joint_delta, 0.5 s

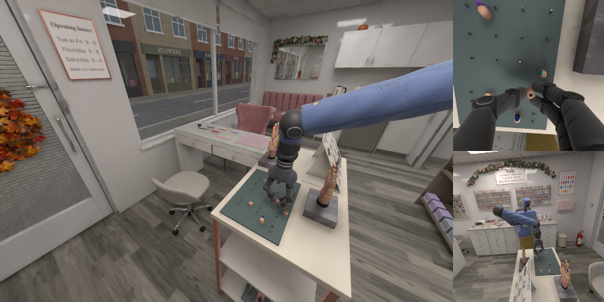R joints 123 19 -121 114 -60 21 -74, 672 -12 914, 0 1 -100, -24 -97 -1, 6, tips 0 -15 177, 15 14 178, -15 13 178. Torso joints 568. Camera 143 28 1412, 83 30 -47, 34 -94 0

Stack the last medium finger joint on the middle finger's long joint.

R580550498478455588423494t500504499i500498500m500497499
